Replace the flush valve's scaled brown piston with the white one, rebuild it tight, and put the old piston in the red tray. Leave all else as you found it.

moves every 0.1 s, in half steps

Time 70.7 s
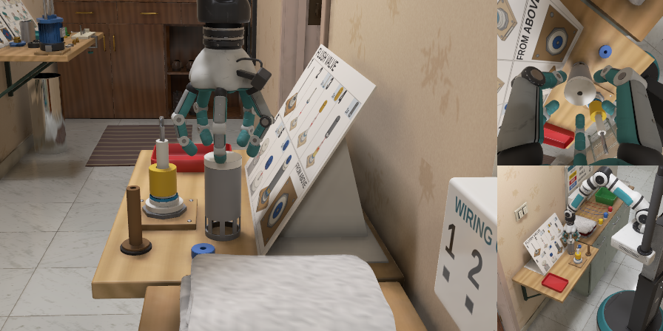C520 R489568464500600500406500535078t500453647i545485647m528539647r472538647l456486647e432422458

R499552497t500505500i495501500m497496500r503496500l505502500
R497544498t500505500i495501500m497496500r503496500l505501500
R497532498t500505500i495501500m497496500r503496500l505501500
R497514498501502498500t500505500i496502500m497496500r503496500l505501500
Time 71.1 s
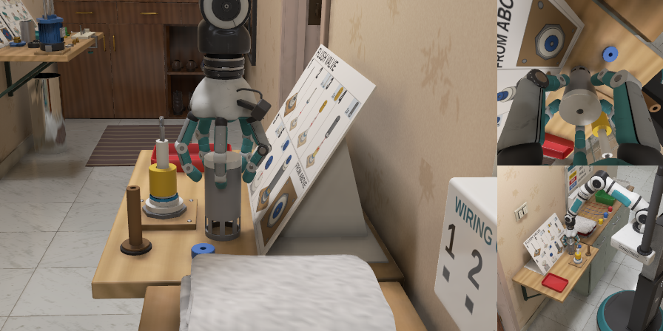C520 R489579464500600500406500535064t500461647i538487646m524533647r477532647l462488647e436429458

R498502499501504498500t500505500i496502500m497496500r503496500l505502500
R498498499500506500500t500505500i496502500m497496500r503496500l505502500
R497498501500506500500t500505500i495501500m497496500r503496500l505502500
R497498501500504500500t500501500i495501500m497496500r500499500l501500500
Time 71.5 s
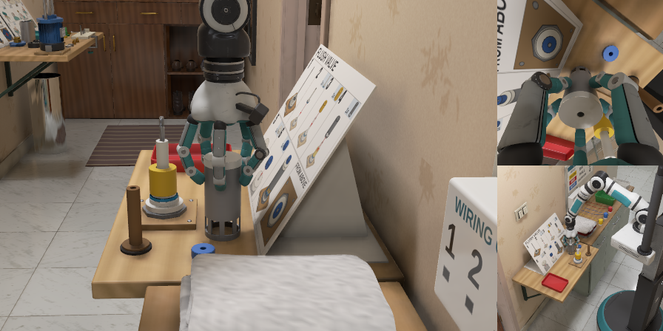C520 R489579464500600500408500538055t500465647i534489647m521529647r479529647l467489647e436430458

R497494498500504500500t500504498i495501498m497496498r503495498l506502498
R497478498t500511496i487504495m492489495r509487494l515505494
R498454499t500517492i480507490m487482490r514481489l523507489
R497424501t500518493i478507490m486481490r514480489l524508489
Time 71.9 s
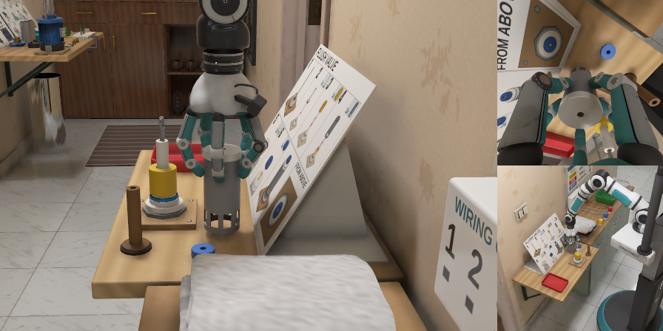C520 R489576464500600500408500540053t500466647i533490646m521528646r480528646l468490647e434426458

R493402500500498500500t500517493l523507489
R488392504r513481490
R480392509500498500500l522507490
R472396516
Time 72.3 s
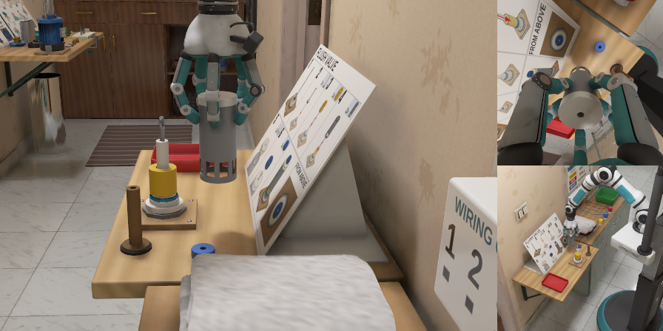C520 R487553466501600500408501539052t500467646i532490646m520528646r480528646l468490646e423410458

R462400521501498503500
R448410529
R435424535500498500500
R423452543500498500500
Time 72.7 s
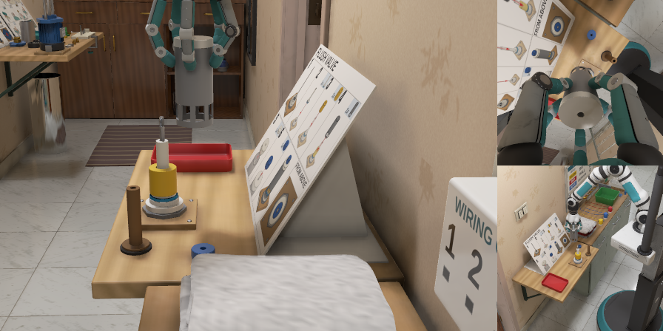C520 R476533472501600500407501538052t500467646i532490646m520528646r480528646l468490646e407396459

R421482546
R443520533501498503500
R469552516
R490576505500498500500
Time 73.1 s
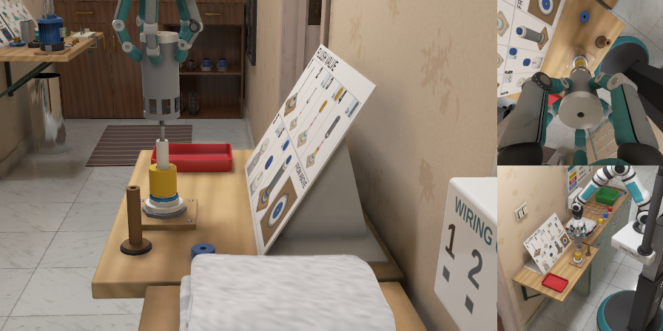C520 R464537479500600500407500536052t500467646i532490646m520528646r480528646l468490646e403394463

R497584501500498500500
R498568496
R498544496501498498500
R497518498
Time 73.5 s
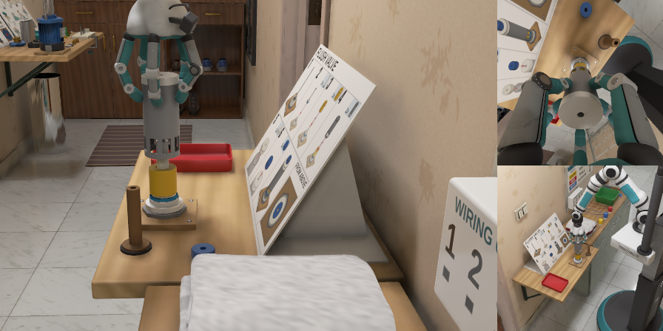C520 R464551479499600500407500535052t500467646i532490646m520528646r480528646l468490646e413402466

hold
R497498498
hold
R498500499
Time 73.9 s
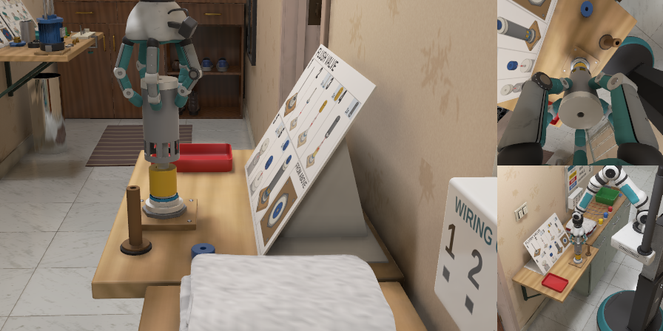C520 R464553479500600500406500535052t500467646i532490646m520528646r480528646l468490646e414402466

R498512499
R498528499
R498538499
R498540499
